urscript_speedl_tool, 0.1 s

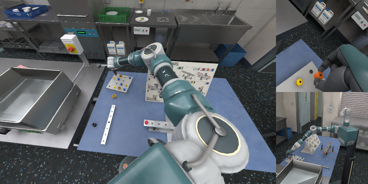R -202 580 626, -1 100 5, -15 -5 99, 5, tips 15 32 124, 16 61 126, 6 44 64, -10 41 57, -22 41 52. Base. Head -35 54. Camera 650, 0 82 58, 100 0 0

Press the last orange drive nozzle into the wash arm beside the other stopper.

speedl(in_tool([-0.063, -0.194, -0.062, -0.01, -0.04, 0.19]), a=5)
rq_move(255)
set_thumb([0.000, 0.000, 0.000])
set_index([0.000, 0.000, 0.000])
set_middle([0.000, 0.000, 0.000])
set_ring([0.000, 0.000, 0.000])
set_little([0.000, 0.000, 0.000])
set_base([0.000, 0.000, 0.00])
set_head([0.00, 0.00])
